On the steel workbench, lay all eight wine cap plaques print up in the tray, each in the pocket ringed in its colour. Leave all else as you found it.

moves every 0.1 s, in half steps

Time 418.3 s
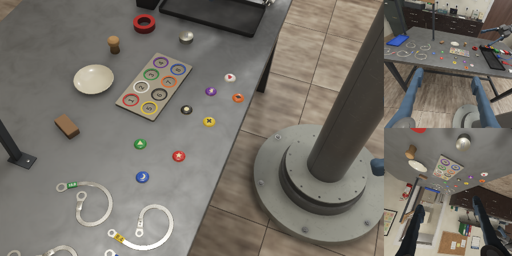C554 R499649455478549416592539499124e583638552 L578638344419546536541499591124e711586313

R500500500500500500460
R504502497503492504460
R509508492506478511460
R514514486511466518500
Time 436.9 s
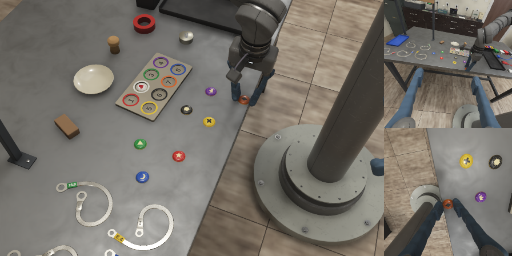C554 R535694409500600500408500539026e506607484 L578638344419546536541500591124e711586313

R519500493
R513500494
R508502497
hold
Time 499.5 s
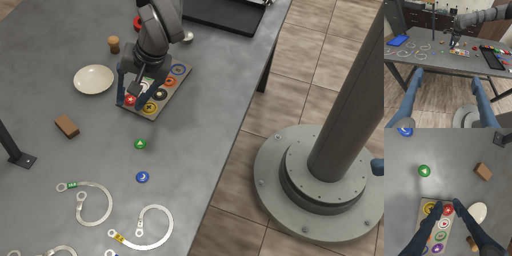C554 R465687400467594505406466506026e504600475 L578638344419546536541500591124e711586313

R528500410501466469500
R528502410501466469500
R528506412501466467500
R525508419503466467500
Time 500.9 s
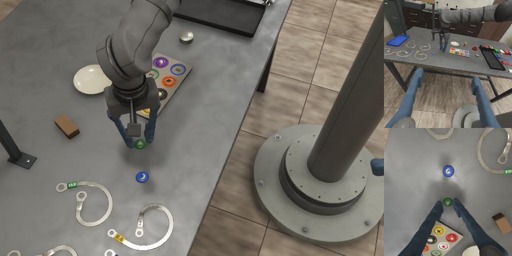C554 R473691376500600500404500471026e515604444 L578638344419546536541499591124e711586313

R502526502
R515512504
R530506509
R554504517e466500564
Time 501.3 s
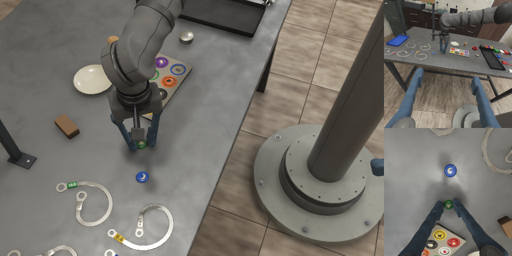C554 R474694377500600500404500471026e515605446 L578638344419546536541499591124e711586313

R575504526
R590502531
R599504534500500498500
R601504534
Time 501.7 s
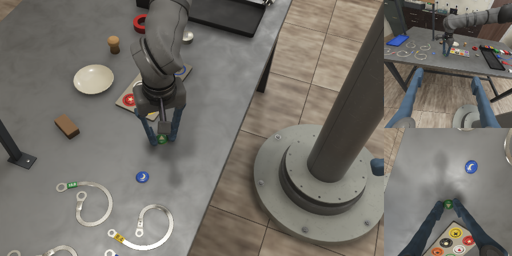C554 R487694381498600500404498471026e510605458 L578638344419546536541499591124e711586313

R601504534
R601504534
R599504534
R595504533502506498500
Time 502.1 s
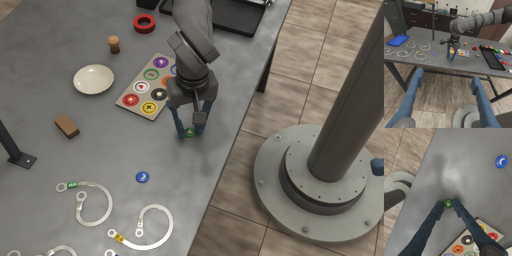C554 R503694386498600499404498471025e507606466 L578638344419546536541499591124e711586313

R588504528501516496500
R571504523501528496500
R555504515502538498500
R544504509502546498500
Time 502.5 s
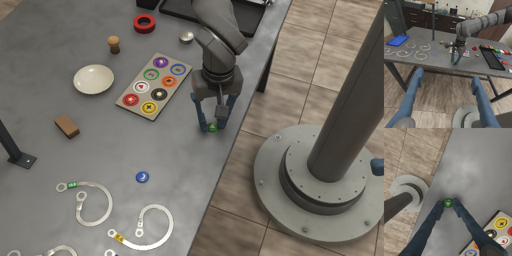C554 R515694389499600500401499483025e507606470 L578638344419546536541499591124e711586313

R539502504500548498500
R538502500500550498500
R536502496500550500500
R535502492500550500500
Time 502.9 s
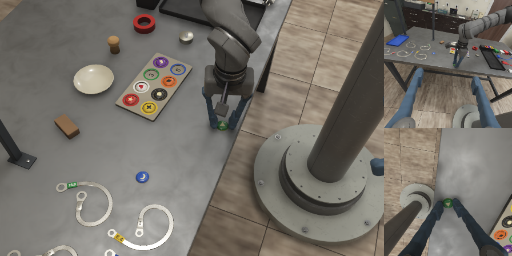C554 R521694390500600500400500507026e507606469 L578638344419546536541500591124e711586313

R535502490500548500500
R535502488500540500500
R533502488500532500500
R527502489500522498500
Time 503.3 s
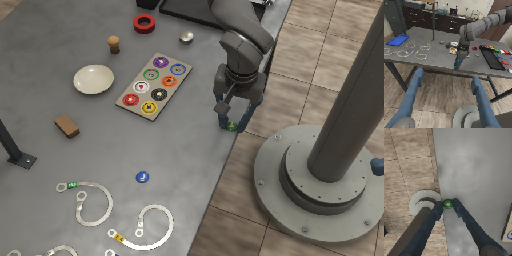C554 R527694389500600500406499533026e508606466 L578638344419546536541500591124e711586314

R519500493
R511500494
R509500494
R505502495500500500500
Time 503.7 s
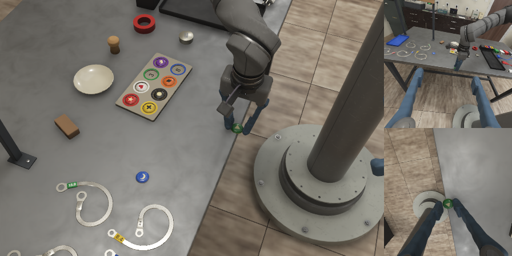C554 R530694388500600500408500539026e508606465 L578638344419546536541499591124e711586314

R502502498
hold
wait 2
R496496501
R494490501500500502500
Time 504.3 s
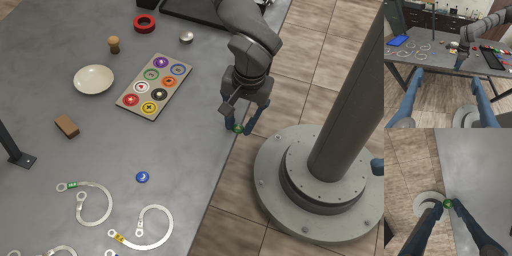C554 R530694387500600500408500539026e508606465 L578638344419546536541500591124e711586313

R498488498505500515500
R505488493511500531500e512472437
R512494490517500542500
R512496490520500547500
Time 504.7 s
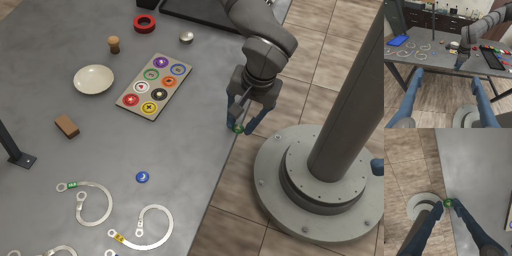C554 R530693387487599505409486538026e509603458 L578638344419546536541500591124e711586313

R509500494520500549500
R508504497520500549500
R506504497518500550500
R504506497518500550500
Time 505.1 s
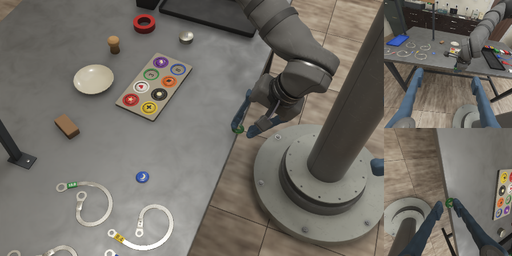C554 R532693386462591517416458535026e517600440 L578638344419546536541500591124e711586313

R504506497518500550500
R502506498520498549500
R500506500520498549500
R498504500520500549500e592532432
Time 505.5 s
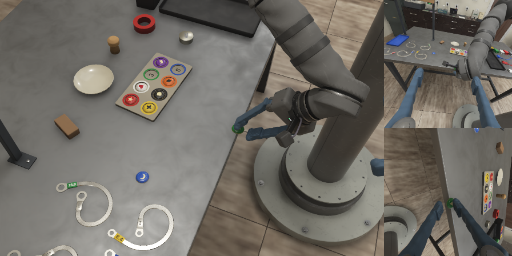C554 R532694386441577525429436530026e529601425 L578638344419546536541500591124e711586313

R494500501518500550500e590546446
R494498501518500550500e587556461
R492496503518500550500e588558469
R492494503520498549500e592554470
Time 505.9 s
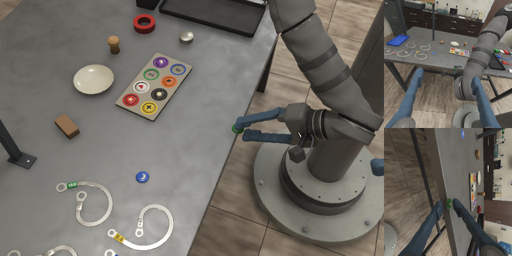C554 R531694386421552534452414520026e543609417 L578638344419546536541500591124e711586313

R490492504520498549500e592558480
R490492504518498546500e589556487
R494494501512498533500e564542495
R496496501
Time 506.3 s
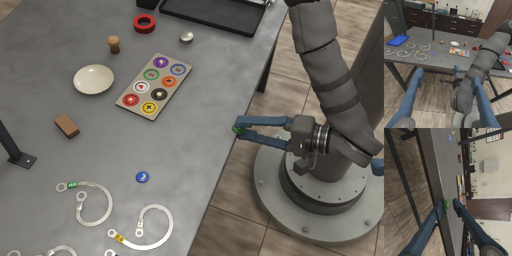C554 R529693387412528538474404511026e557618414 L578638344419546536541500591124e711586313

R498496500501500508500
R498498500500500502500
hold
hold
R498500500500500500480
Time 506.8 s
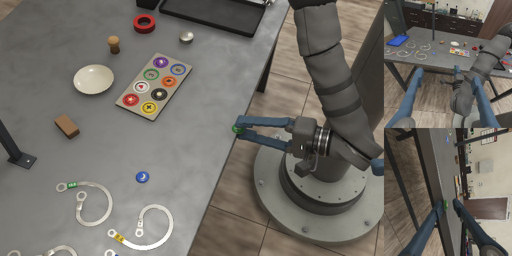C554 R529693387410523538478403509026e559619414 L578638344419546536541499591124e711586314

hold
hold
hold
hold
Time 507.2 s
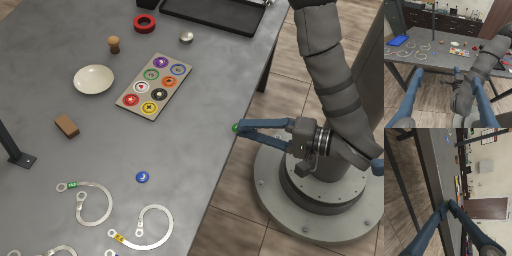C554 R530693387410524538478403509004e559619414 L578638344419546536541499591124e711586313

hold
hold
R496500503500500500497
hold
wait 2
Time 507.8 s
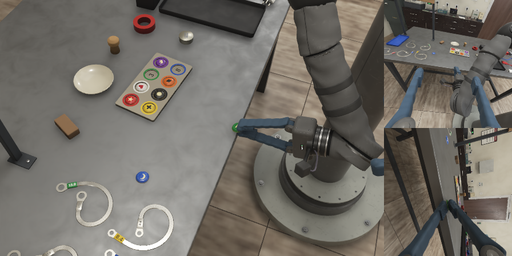C554 R530693387410524537478403509003e559618414 L578638344419546536541499591124e711586313

R488486504499498492500
R479470510495496483500
R461456521494494475500
R449452533491494469500e363422543
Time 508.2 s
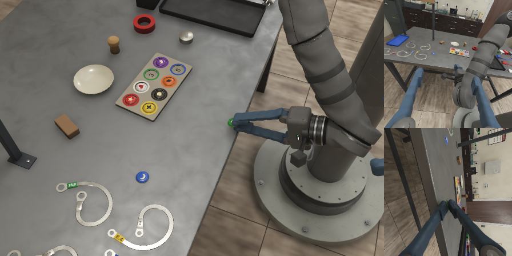C554 R526688389412533534469406511003e550612415 L578638344419546536541499591124e711586313

R437460545493494469500e358442573
R428474553491494469500
R424486557493494469500
R422494558491494469500
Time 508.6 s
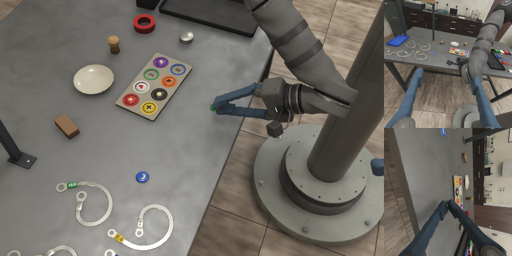C554 R515684397418550529452413514003e527604429 L578638344419546536541499591124e711586313

R422496558491494469500
R421498560491494471500e411506649
R421498560491494471500
R421500560491494471500
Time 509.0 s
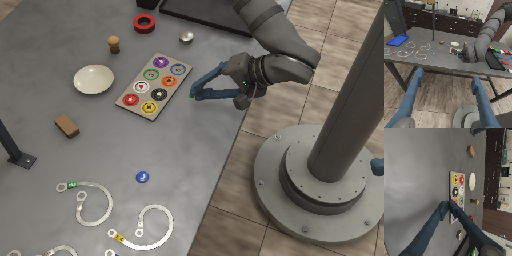C554 R502684407427565523437424517003e512604452 L578638344419546536541499591124e711586313

R421500560491492471500
R423498560491492471500
R423498560491492471500
R422498558491492469500
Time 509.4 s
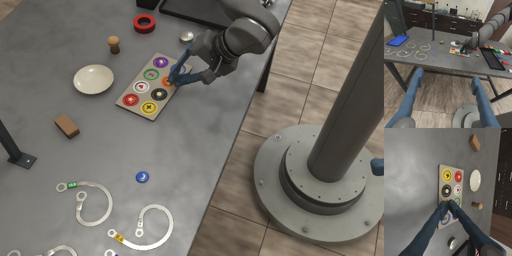C554 R491684416437576518426434517003e504601476 L578638344419546536541499591124e711586314

R422502558491492469500
R424504557491492469500
R436508551491492469500
R448510539491494471500
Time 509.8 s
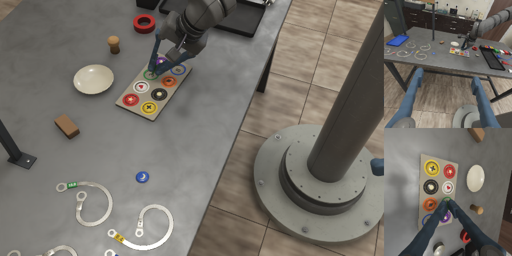C554 R478685426452587511414451517003e502597495 L578638344419546536541499591124e711586314

R468508526492496479500
hold
hold
hold
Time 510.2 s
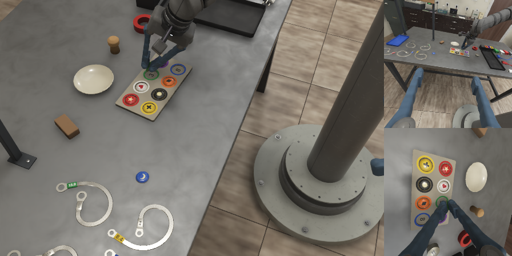C554 R475686429458591508411458517003e503595501 L578638344419546536541499591124e711586314

hold
R498510500
R498518500
R496520499
R496516499
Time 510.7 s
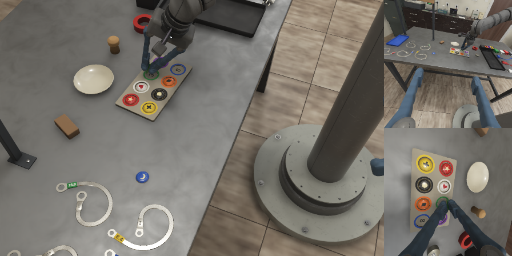C554 R475688429458591508411458517003e503596501 L578638344419546536541500591124e711586313

R496510501
R496506501
hold
hold
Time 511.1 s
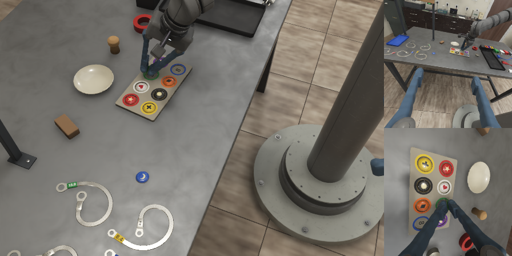C554 R474689429458591508411458517003e503597500 L578638344419546536541500591124e711586313

hold
R500500500500500500520
hold
hold
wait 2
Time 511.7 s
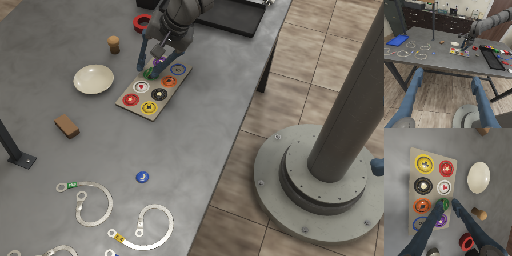C554 R474689429458591508411458517021e503597500 L578638344419546536541500591124e711586313

hold
hold
R506502499
R512504498
R516504499
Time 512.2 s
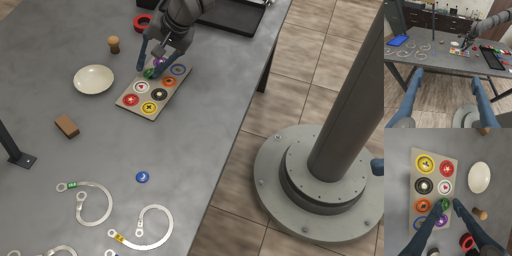C554 R475689429458591508411458517026e503597500 L578638344419546536541499591124e711586313

R518502497
R518502497
R516500497
R504500499
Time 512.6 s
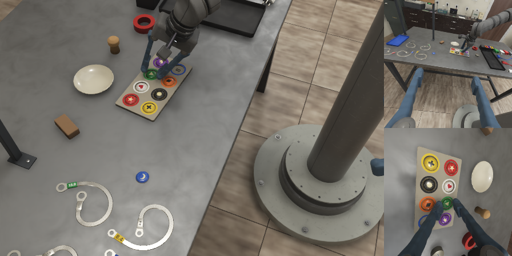C554 R478690428458591508411458517026e503598500 L578638344419546536541499591124e711586313

R490500502
R480500503
R480498503
R486490502
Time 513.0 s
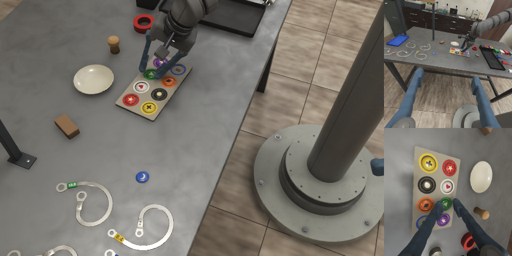C554 R476690429458591508411458517026e503597500 L578638344419546536541499591124e711586313

R493482495500498500500
R494482466500488500500
R495486432500476500500e495494456
R491494398500466500500
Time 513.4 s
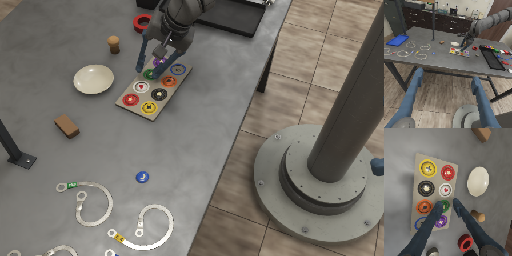C554 R475687425458591506410458513026e503596498 L578638344419546536541500591124e711586313

R490496378502462500500
R488498368500462498500
R489498364500462498500
R488498366500462500500
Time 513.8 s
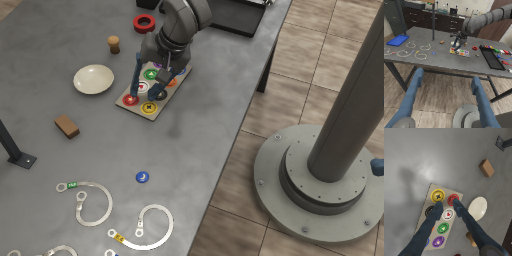C554 R472687404459591498409459493026e502598484 L578638344419546536541500591124e711586313

R487498364500462500500
R489500364498462500500
R489500364498462500500
R490500366498460500500
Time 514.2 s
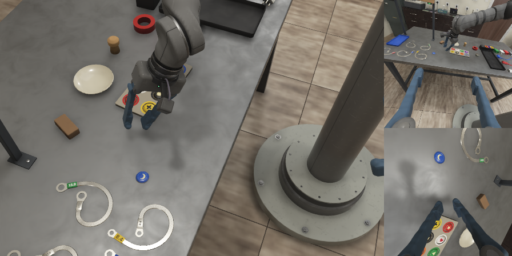C554 R470687382461591489412459474026e505600468 L578638344419546536541500591124e711586313

R489500364498460500500
R490500366498460500500
R490502368498462500500
R491502384498462500500
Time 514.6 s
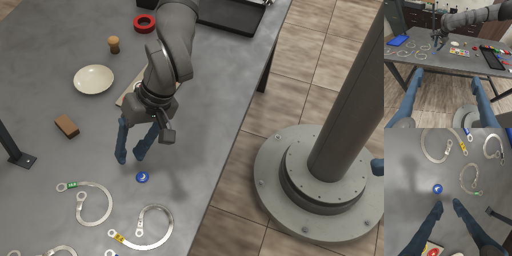C554 R468687363464592482419460457026e512602450 L578638344419546536541500591124e711586313

R492502406498464500500
R494502442498474500500
hold
hold
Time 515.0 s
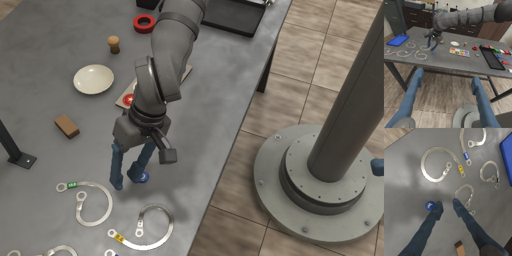C554 R467687349469592475428460443026e519603438 L578638344419546536541500591124e711586313

hold
hold
hold
R498516500
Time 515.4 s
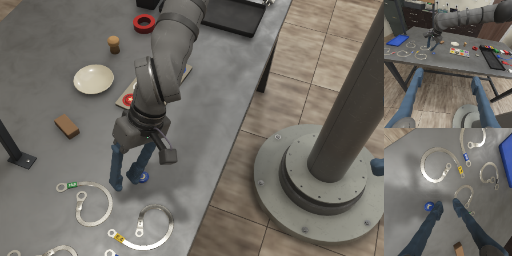C554 R466687348469592475428460443026e519603438 L578638344419546536541499591124e711586313

R498530502
R500536502
R502528502
R511514506
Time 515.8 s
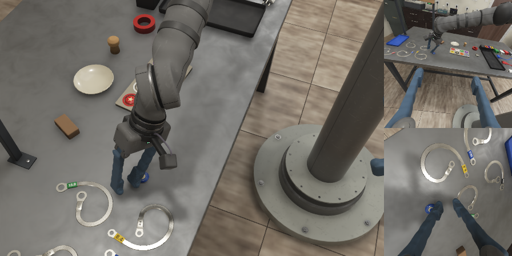C554 R467692349469592475428460443026e522606436 L578638344419546536541499591124e711586313

R519506515e478496528
R526502522
R527504526
R528506524
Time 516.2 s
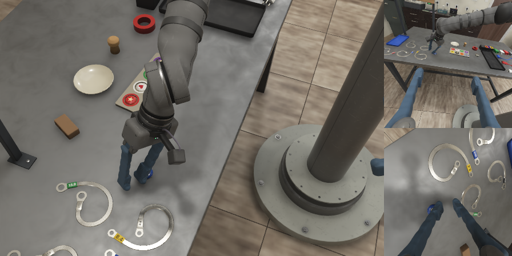C554 R470692352468591475428459443025e518605442 L578638344419546536541499591124e711586313

R526506524
R528504522
R526504522
R526504524
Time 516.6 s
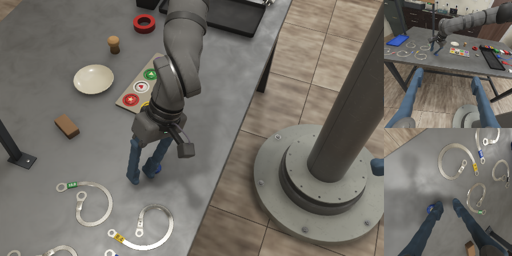C554 R475692355468591475428460443026e514605447 L578638344419546536541499591124e711586313

R526504524
R526504524
R524504520
R516496513
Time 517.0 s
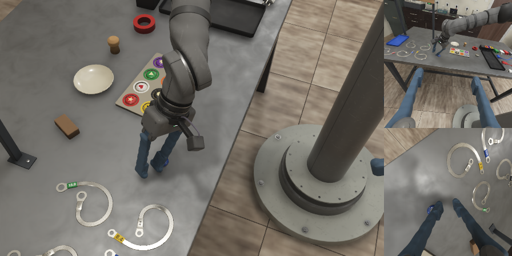C554 R479692358468591475428460443026e512605452 L578638344419546536541499591124e711586313

R507486505504500497500
R507484507510500488500
R514486512520500476500
R528492524527500467500
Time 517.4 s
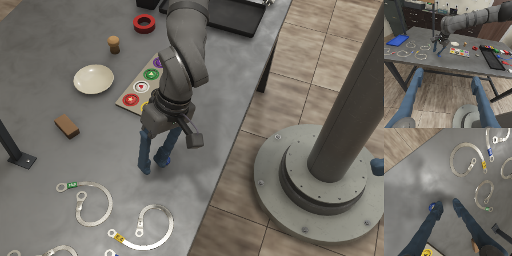C554 R480690360476595481426469441026e512603452 L578638344419546536541500591124e711586313

R537494528531500464500
R539494530530500462500
R535494525529500465500
R523496516522500474500
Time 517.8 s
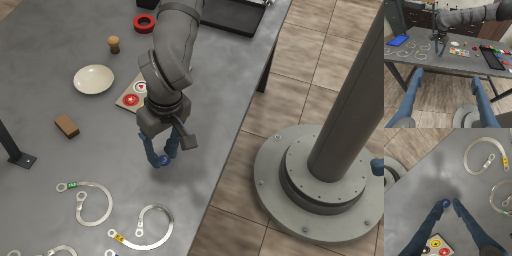C554 R486689364493600495422491438026e515602444 L578638344419546536541500591124e711586313

R514498510
hold
R502500502502500498500
hold
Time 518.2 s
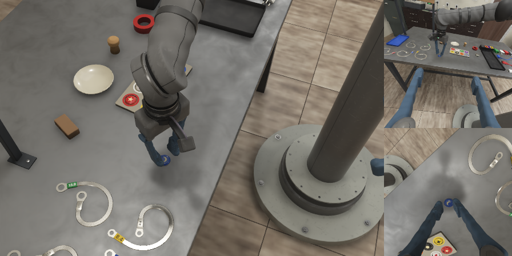C554 R487689365500600500422500438026e517602440 L578638344419546536541500591124e711586313

hold
hold
R494516503500504500500
R491532506500506500500
R493536505
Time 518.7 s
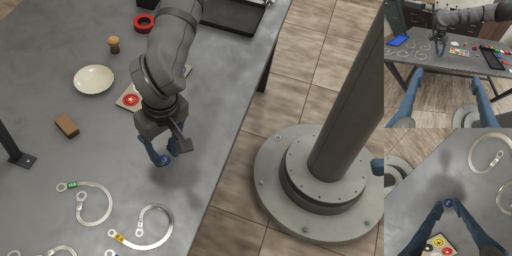C554 R487690365500600500421500439026e518603439 L578638344419546536541500591124e711586313

R497526505
R512514508
R526506520e474496539
R547504537
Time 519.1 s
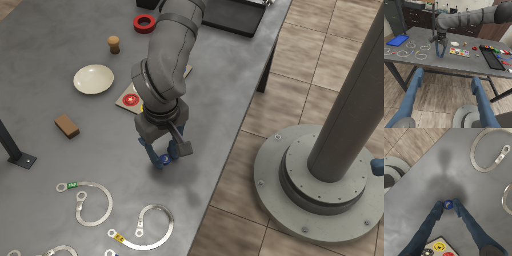C554 R488694367500600500420500440026e518604441 L578638344419546536541499591124e711586314

R565502552
R579504562
R584504567
R587504569
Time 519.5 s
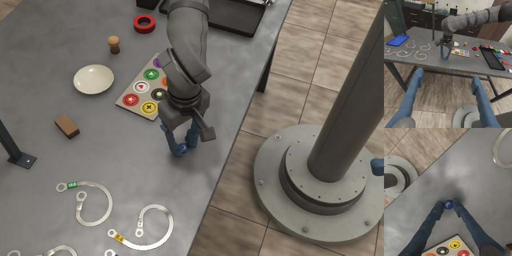C554 R499694375499600499420499440025e510603454 L578638344419546536541499591124e711586313

R586504567502502498500
R582504563502508498500e478492552
R572504555502518498500
R556504541501530496500
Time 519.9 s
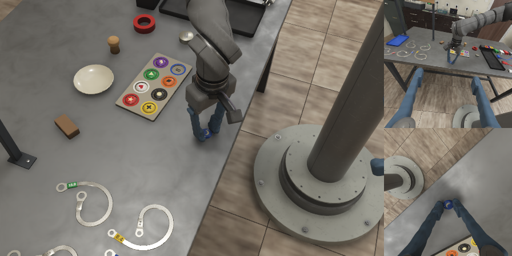C554 R512694385499600499418498443025e507602464 L578638344419546536541499591124e711586313

R539504530502540498500
R530504519502546498500
R524504512502550498500
R524504508502550498500
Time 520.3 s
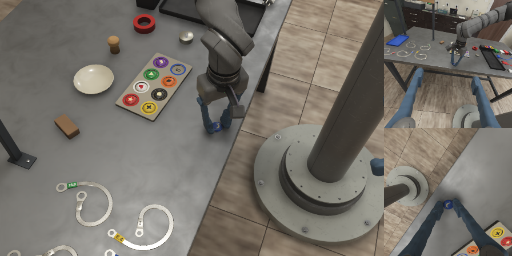C554 R517694389499600500407499464025e506601467 L578638344419546536541499591124e711586313

R523504506500550498500
R523504502500550498500
R522502500500550500500
R526502498500552500500
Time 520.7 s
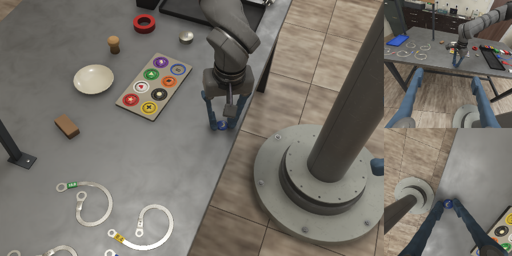C554 R521694390500600500400500491026e506601467 L578638344419546536541500591124e711586313

R524502498500552500500
R524502496500552500500
R523502494500550500500
R525502492500546500500
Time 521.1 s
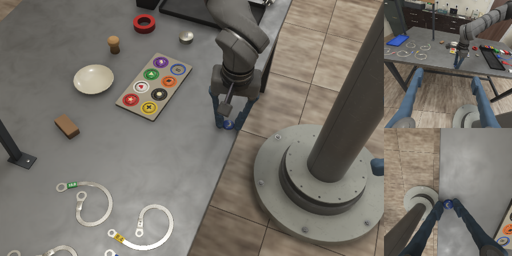C554 R525694390499600500402499520025e506600466 L578638344419546536541500591124e711586314

R527502489500542498500
R524502488500528500500
R519502491500516500500
R515502493
